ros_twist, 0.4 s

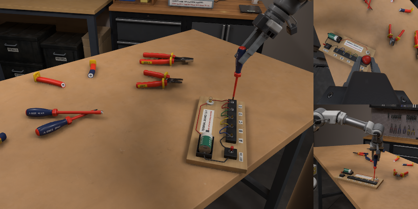R 581 142 199, -14 52 -84, 96 28 1, 27. Camera -281 270 556, 83 13 -54, 17 -99 2

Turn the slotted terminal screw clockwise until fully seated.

twist: {linear: {x: 0.000, y: 0.000, z: -0.008}, angular: {x: 0.01, y: -0.01, z: 0.02}}
gripper: {position: 0.000}
